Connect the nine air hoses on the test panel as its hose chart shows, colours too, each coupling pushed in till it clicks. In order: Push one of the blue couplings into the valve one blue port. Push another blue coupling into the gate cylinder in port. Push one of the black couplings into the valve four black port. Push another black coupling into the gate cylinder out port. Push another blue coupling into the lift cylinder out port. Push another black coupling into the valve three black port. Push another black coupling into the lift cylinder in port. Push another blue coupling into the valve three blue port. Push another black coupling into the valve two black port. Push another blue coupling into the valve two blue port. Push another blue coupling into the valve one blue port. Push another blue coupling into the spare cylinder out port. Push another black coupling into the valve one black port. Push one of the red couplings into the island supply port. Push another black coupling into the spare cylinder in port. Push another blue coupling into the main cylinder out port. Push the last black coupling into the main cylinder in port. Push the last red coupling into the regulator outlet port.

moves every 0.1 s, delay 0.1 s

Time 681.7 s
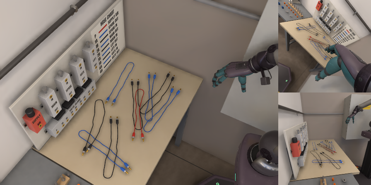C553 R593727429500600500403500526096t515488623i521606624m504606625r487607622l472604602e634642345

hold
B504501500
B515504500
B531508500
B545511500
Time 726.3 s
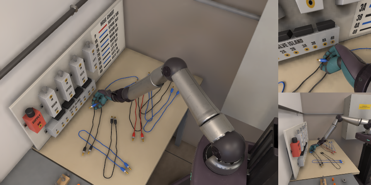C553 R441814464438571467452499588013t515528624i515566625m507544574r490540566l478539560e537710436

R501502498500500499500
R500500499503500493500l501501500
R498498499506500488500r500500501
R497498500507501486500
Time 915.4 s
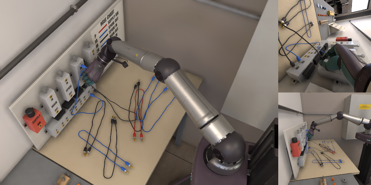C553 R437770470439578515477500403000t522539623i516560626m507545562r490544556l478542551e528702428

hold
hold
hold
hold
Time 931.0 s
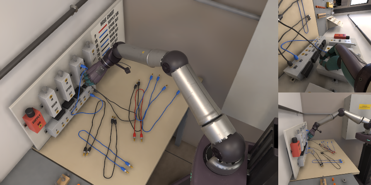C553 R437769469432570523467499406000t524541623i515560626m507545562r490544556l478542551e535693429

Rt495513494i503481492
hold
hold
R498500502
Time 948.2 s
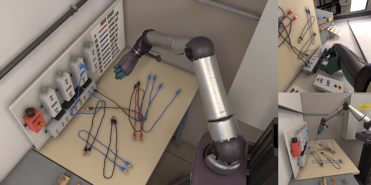C553 R477757472437576517474500403014t515527624i515568626m507544574r490540566l479539560e555674427

R530477487498491492500
R522482489498493493500
R514489493
hold
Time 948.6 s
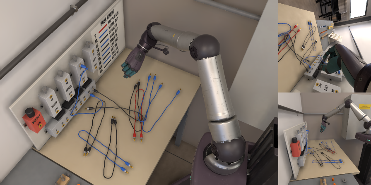C553 R486751468442581510483500402014t515527624i515568626m507544574r490540566l479539560e557668423

R503497497500499499500
hold
hold
Rt500501500
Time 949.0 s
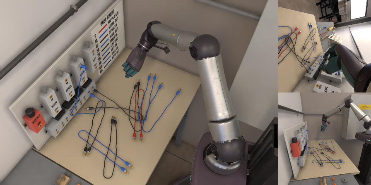C553 R488750468443582509484500401014t515527624i515568626m507544574r490540566l479539560e557667422

hold
hold
hold
hold
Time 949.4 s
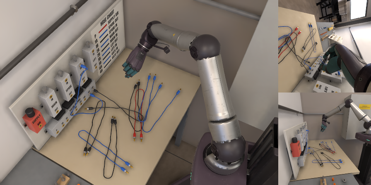C553 R487750468443582509484500401013t515528624i515568626m507544574r490540566l479539560e557667422

hold
hold
hold
R501499499
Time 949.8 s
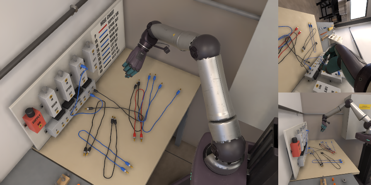C553 R487750468443582510484500401013t515528624i515568626m507544574r490540566l479539560e557667422

hold
hold
hold
hold
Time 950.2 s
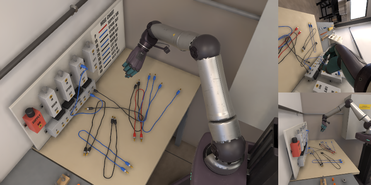C553 R487750468443582510484500401013t515528624i515568626m507544574r490540566l479539560e557667422

hold
hold
hold
hold
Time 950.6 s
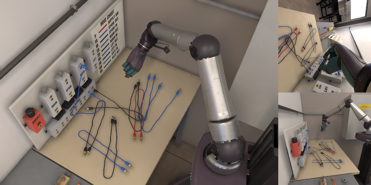C553 R487750468443582510484500401013t515528624i515568626m507544574r490540566l479539560e557667422

hold
hold
hold
hold
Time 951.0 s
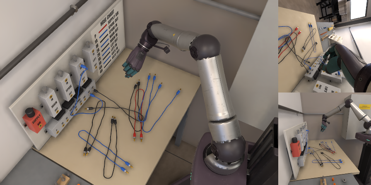C553 R487750468443582510484500401013t515528624i515568626m507544574r490540566l479539560e557667422

hold
hold
hold
hold
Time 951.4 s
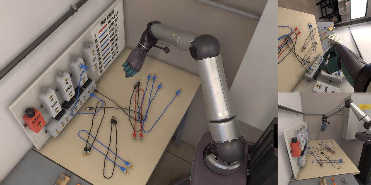C553 R487750468443582510484500401013t515528624i515568626m507544574r490540566l479539560e557667422

hold
hold
hold
hold
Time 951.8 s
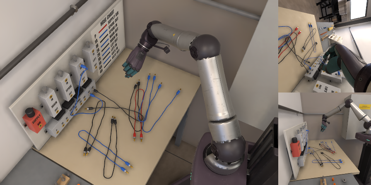C553 R487750468443582510484500401013t515528624i515568626m507544574r490540566l479539560e557667422

hold
hold
hold
hold
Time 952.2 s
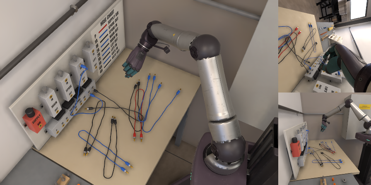C553 R487750468443582510484500401013t515528624i515568626m507544574r490540566l479539560e557667422

hold
hold
hold
hold
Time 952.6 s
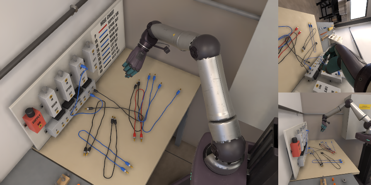C553 R487750468443582510484500401013t515528624i515568626m507544574r490540566l479539560e557667422

hold
hold
hold
hold
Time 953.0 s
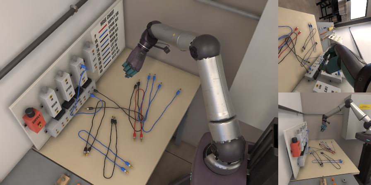C553 R487750468443582510484500401013t515528624i515568626m507544574r490540566l479539560e557667422

hold
hold
hold
hold
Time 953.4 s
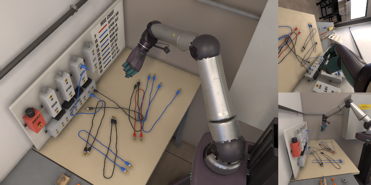C553 R487750468443582510484500401013t515528624i515568626m507544574r490540566l479539560e557667422

hold
hold
hold
hold
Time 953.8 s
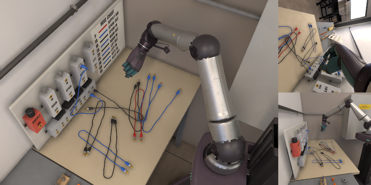C553 R487750468443582510484500401013t515528624i515568626m507544574r490540566l479539560e557667422

hold
hold
hold
hold
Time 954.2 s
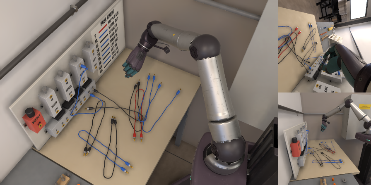C553 R487750468443582510484500401013t515528624i515568626m507544574r490540566l479539560e557667422

hold
hold
hold
hold
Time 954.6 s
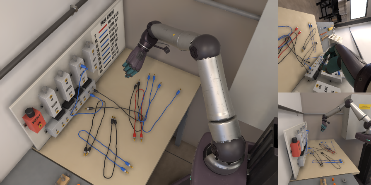C553 R487750468443582510484500401013t515528624i515568626m507544574r490540566l479539560e557667422

hold
hold
hold
hold
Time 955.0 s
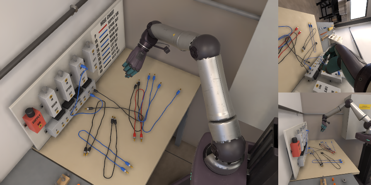C553 R488750468443582510484500401013t515528624i515568626m507544574r490540566l479539560e557667422

hold
hold
hold
hold
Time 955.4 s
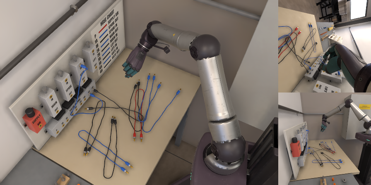C553 R487750468443582510484500401013t515528624i515568626m507544574r490540566l479539560e557667422

hold
hold
hold
hold
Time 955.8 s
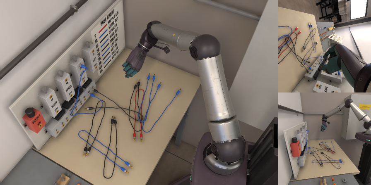C553 R487750468443582510484500401013t515528624i515568626m507544574r490540566l479539560e557667422

hold
hold
hold
hold
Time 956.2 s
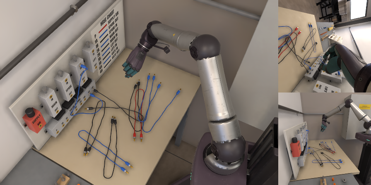C553 R487750468443582510484500401013t515528624i515568626m507544574r490540566l479539560e557667422

hold
hold
hold
hold
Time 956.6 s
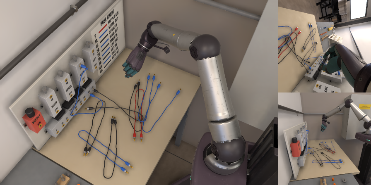C553 R487750468443582510484500401013t515528624i515568626m507544574r490540566l479539560e557667422

hold
hold
hold
hold
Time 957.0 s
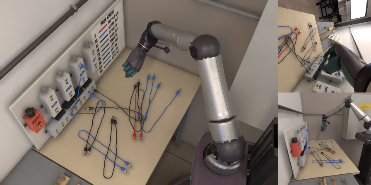C553 R487750468443582510484500401013t515528624i515568626m507544574r490540566l479539560e557667422

hold
hold
hold
hold
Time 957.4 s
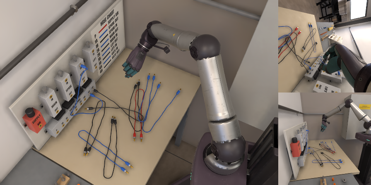C553 R487750468443582510484500401013t515528624i515568626m507544574r490540566l479539560e557667422

hold
hold
hold
hold
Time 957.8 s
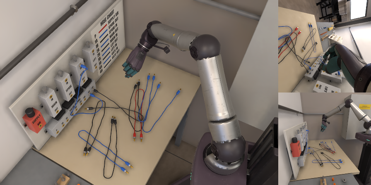C553 R488750468443582510484500401013t515528624i515568626m507544574r490540566l479539560e557667422

hold
hold
hold
hold
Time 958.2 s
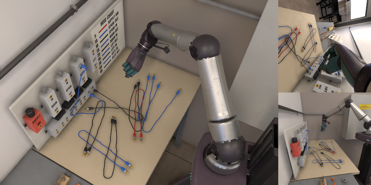C553 R487750468443582510484500401013t515528624i515568626m507544574r490540566l479539560e557667422

hold
hold
hold
hold
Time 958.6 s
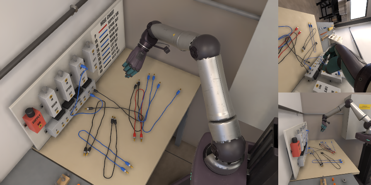C553 R487750468443582510484500401013t515528624i515568626m507544574r490540566l479539560e557667422

hold
hold
hold
hold
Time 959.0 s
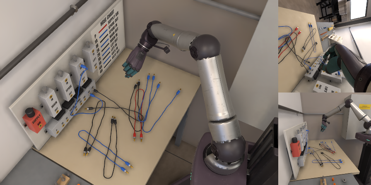C553 R487750468443582510484500401013t515528624i515568626m507544574r490540566l479539560e557667422

hold
hold
hold
hold
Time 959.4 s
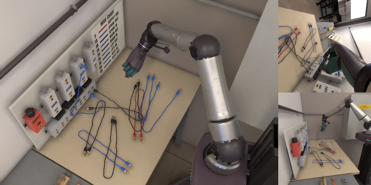C553 R487750468443582510484500401013t515528624i515568626m507544574r490540566l479539560e557667422

hold
hold
hold
hold
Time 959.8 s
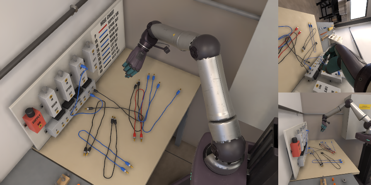C553 R487750468443582510484500401013t515528624i515568626m507544574r490540566l479539560e557667422

hold
hold
hold
hold
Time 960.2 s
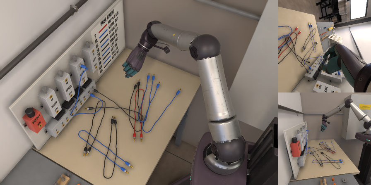C553 R487750468443582510484500401013t515528624i515568626m507544574r490540566l479539560e557667422

hold
hold
hold
hold
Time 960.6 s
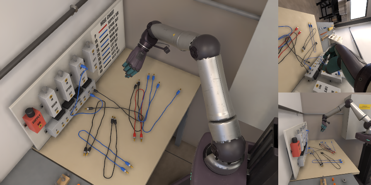C553 R488750468443582510484500401013t515528624i515568626m507544574r490540566l479539560e557667422

hold
hold
hold
hold
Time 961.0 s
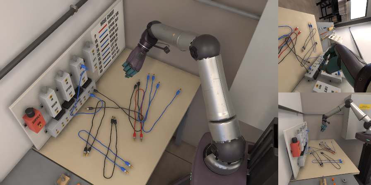C553 R487750468443582510484500401013t515528624i515568626m507544574r490540566l479539560e557667422

hold
hold
hold
hold
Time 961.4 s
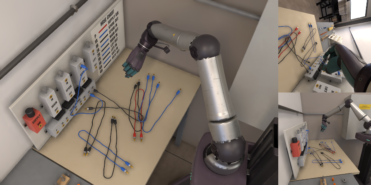C553 R487750468443582510484500401013t515528624i515568626m507544574r490540566l479539560e557667422

hold
hold
hold
hold
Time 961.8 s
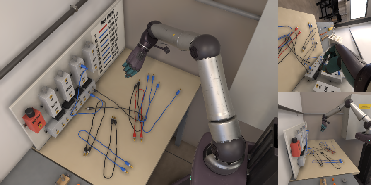C553 R487750468443582510484500401013t515528624i515568626m507544574r490540566l479539560e557667422

hold
hold
hold
hold
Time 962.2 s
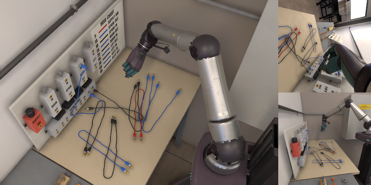C553 R487750468443582510484500401013t515528624i515568626m507544574r490540566l479539560e557667422

hold
hold
hold
hold
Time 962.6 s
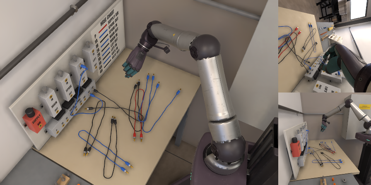C553 R487750468443582510484500401013t515528624i515568626m507544574r490540566l479539560e557667422

hold
hold
hold
hold
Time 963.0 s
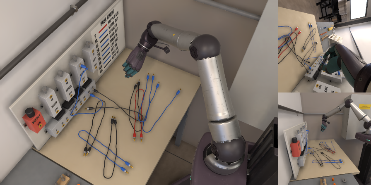C553 R487750468443582510484500401013t515528624i515568626m507544574r490540566l479539560e557667422

hold
hold
hold
hold
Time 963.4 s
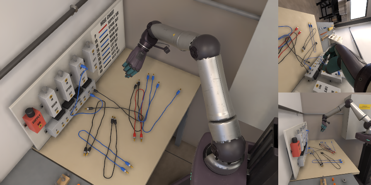C553 R487750468443582510484500401013t515528624i515568626m507544574r490540566l479539560e557667422

hold
hold
hold
hold
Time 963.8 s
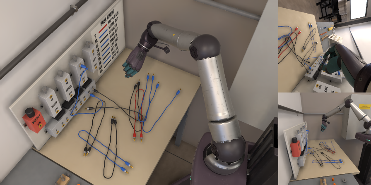C553 R487750468443582510484500401013t515528624i515568626m507544574r490540566l479539560e557667422

hold
hold
hold
hold
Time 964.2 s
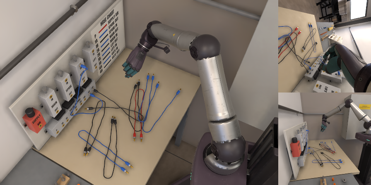C553 R487750468443582510484500401013t515528624i515568626m507544574r490540566l479539560e557667422

hold
hold
hold
hold
